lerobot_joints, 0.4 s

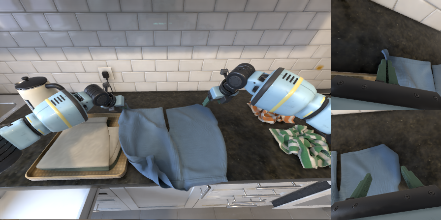R joints 96 42 -78 87 70 -73 30, 627 -239 1029, 42 12 -90, 26 -97 -1, 77. L joints 83 40 -71 81 60 -55 42, 667 235 963, 57 -21 -79, -7 -97 21, 3. Torso joints 483. Base. Head 0 42. Camera 141 0 1413, 74 0 -67, 0 -100 0
{"right_j1.pos": 96.3, "right_j2.pos": 42.0, "right_j3.pos": -77.5, "right_j4.pos": 86.6, "right_j5.pos": 70.4, "right_j6.pos": -72.7, "right_j7.pos": 29.7, "right_grip.pos": 70, "left_j1.pos": 83.3, "left_j2.pos": 40.2, "left_j3.pos": -71.3, "left_j4.pos": 80.9, "left_j5.pos": 60.0, "left_j6.pos": -55.4, "left_j7.pos": 41.8, "left_grip.pos": 2, "t1.pos": 483.3, "forward.pos": 0.0, "left.pos": 0.0, "turn_left.pos": 0.0, "pan.pos": 0.0, "tilt.pos": 41.9}

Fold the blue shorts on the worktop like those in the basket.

{"right_j1.pos": 95.4, "right_j2.pos": 43.1, "right_j3.pos": -75.9, "right_j4.pos": 80.0, "right_j5.pos": 72.2, "right_j6.pos": -69.8, "right_j7.pos": 21.6, "right_grip.pos": 70, "left_j1.pos": 83.4, "left_j2.pos": 40.3, "left_j3.pos": -71.2, "left_j4.pos": 80.9, "left_j5.pos": 60.0, "left_j6.pos": -55.4, "left_j7.pos": 41.8, "left_grip.pos": 0, "t1.pos": 483.4, "forward.pos": 0.0, "left.pos": -0.2, "turn_left.pos": 0.0, "pan.pos": 0.0, "tilt.pos": 41.9}
